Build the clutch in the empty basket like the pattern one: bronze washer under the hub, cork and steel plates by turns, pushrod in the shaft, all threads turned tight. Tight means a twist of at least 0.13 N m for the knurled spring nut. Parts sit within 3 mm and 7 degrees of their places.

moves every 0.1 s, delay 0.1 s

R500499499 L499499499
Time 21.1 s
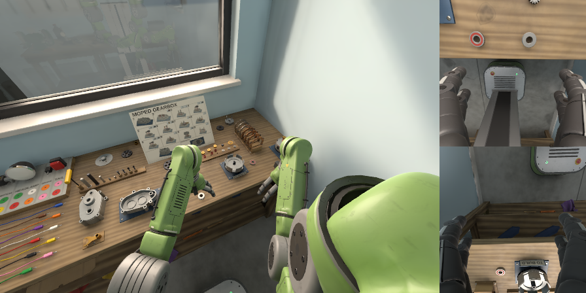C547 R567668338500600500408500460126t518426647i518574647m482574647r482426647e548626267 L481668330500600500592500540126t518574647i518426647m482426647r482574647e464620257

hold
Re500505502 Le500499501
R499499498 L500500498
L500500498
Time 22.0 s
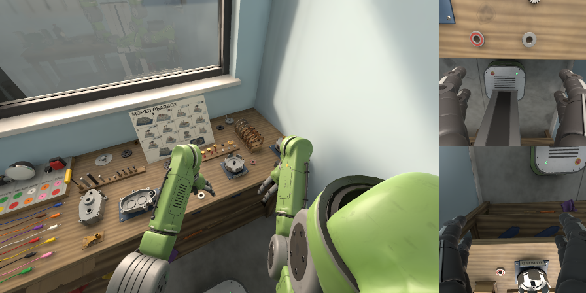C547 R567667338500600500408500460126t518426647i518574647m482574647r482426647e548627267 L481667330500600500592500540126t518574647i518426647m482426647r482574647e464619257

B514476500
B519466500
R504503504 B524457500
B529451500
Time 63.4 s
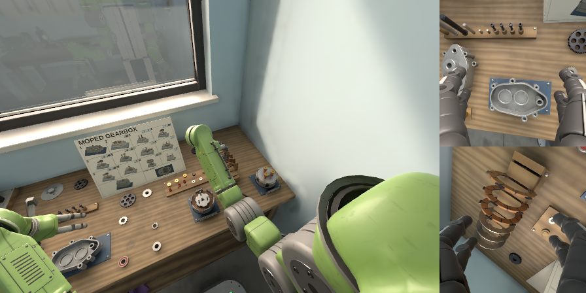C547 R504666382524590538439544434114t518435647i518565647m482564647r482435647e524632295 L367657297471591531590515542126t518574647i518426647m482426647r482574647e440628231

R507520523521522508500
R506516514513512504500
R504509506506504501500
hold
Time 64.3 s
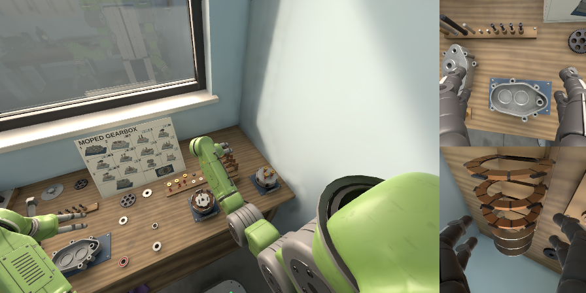C547 R507673392527581552420550465114t518435647i518565647m482564647r482435647e526638292 L367658297471591531590515542126t518574647i518426647m482426647r482574647e440628231

R505507501
R509515503501499500500
R512521505
R512521504
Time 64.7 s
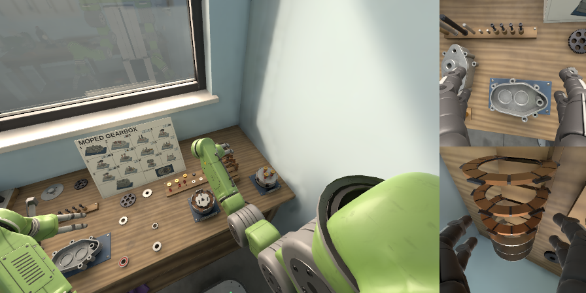C547 R509677393527580553421550465114t518435647i518565647m482564647r482435647e527640292 L367658297471591531590515542126t518574647i518426647m482426647r482574647e440628231

R510515503
R505508501
R502502500
hold
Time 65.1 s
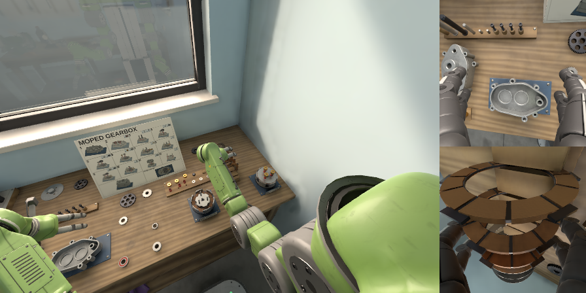C547 R512684394527580553421550465114t518435647i518565647m482564647r482435647e529641291 L367658297471591531590515542126t518574647i518426647m482426647r482574647e440628230

R501499499
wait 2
Rm500494501r500506501
hold
Rm500494501r500506501
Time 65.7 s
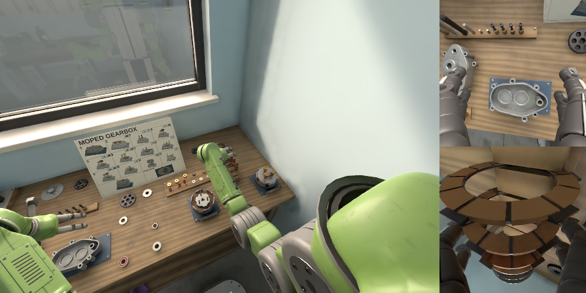C547 R513684394527580553421550465114t518435647i518565647m482563647r482436647e529641291 L367658297471591531590515542126t518574647i518426647m482426647r482574647e440628231

Rm500494501r500506501
Rm500494501r500506501
Rm500494501r500506501
Rm500494501r500506501
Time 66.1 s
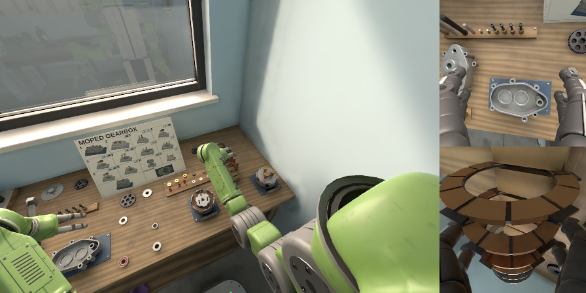C547 R513684394527580553421550465114t518435647i518565647m482556648r482444648e529641291 L367658297471591531590515542126t518574647i518426647m482426647r482574647e440628231

Rm500494501r500506501
Rm500494501
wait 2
R499497499
R497493498m500495500
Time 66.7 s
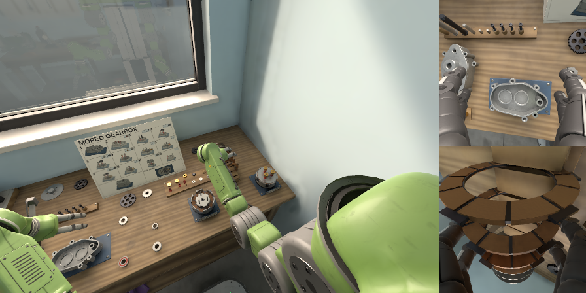C547 R512683394527580553421550465114t518435647i518565647m482553649r482446649e529641291 L367658297471591531590515542126t518574647i518426647m482426647r482574647e440628231

R495488497
R493484495
R491481495
R491480495
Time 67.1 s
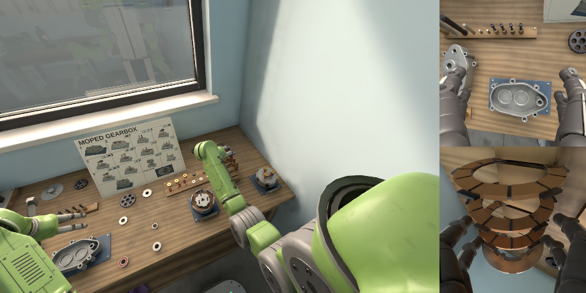C547 R510678393527580553421550465114t518435647i518565647m482553649r482446649e528640291 L367658297471591531590515542126t518574647i518426647m482426647r482574647e440628230

R491481495
R491480494499500500500
R492477492497497499500
R493471489494493499500
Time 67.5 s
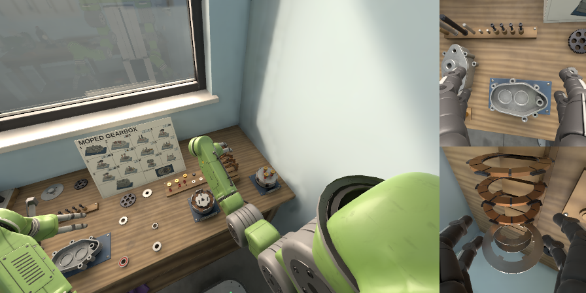C547 R506670391527581553421550464114t518435647i518565647m482553649r482446649e526638292 L367658297471591531590515542126t518574647i518426647m482426647r482574647e440628231

R494461483488486496500
R495452476482480493500
R496450471478474489500
R495454469476471485500
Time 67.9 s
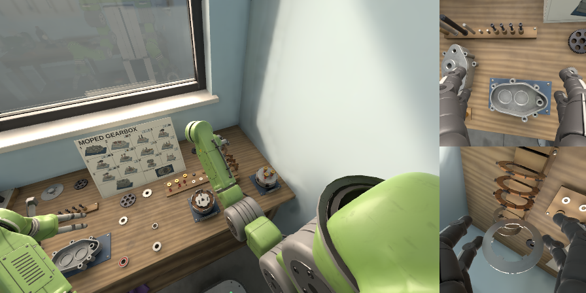C547 R503654383522588542436546438114t518435647i518565647m482553649r482446649e524631294 L367658297471591531590515542126t518574647i518426647m482426647r482574647e440628230

R492467466476468480500
R489481463477466475500
R487491461481464471500
R486496459486464468500
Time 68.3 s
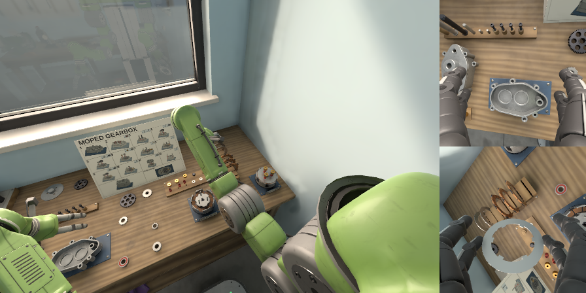C547 R499642368534591525486531406114t518435647i518565647m482553649r482446649e520614294 L367658297471591531590515542126t518574647i518426647m482426647r482574647e440628230

R486502457491465467500
R486509458496466467500
R487524461501469470500
R489539464505472474500
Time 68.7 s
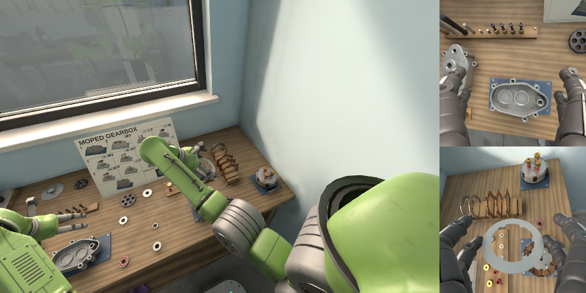C547 R493643352557571540546513412114t518435647i518565647m482553649r482446649e517610281 L368658297471591531590515542126t518574647i518426647m482426647r482574647e440628231

R491551467507475477500
R493554470508478480500
R495550477507483486500
R497543484506488492500
